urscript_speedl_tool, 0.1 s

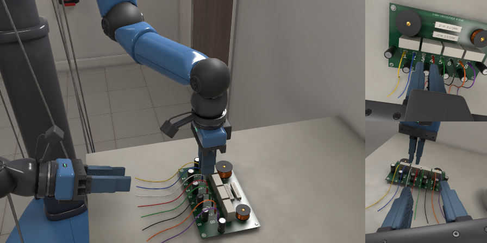R -121 521 519, 93 27 26, 35 -38 -86, 44. L 52 569 607, 0 100 0, 24 0 -97, 10. Camera 1502, 0 59 81, 100 0 0

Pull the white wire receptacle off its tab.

speedl(in_tool([0.000, 0.000, 0.000, 0.00, 0.00, 0.00]), a=5) # right
rq_move(135) # right
speedl(in_tool([-0.006, -0.020, 0.048, 0.00, 0.00, 0.00]), a=5) # left
rq_move(227) # left
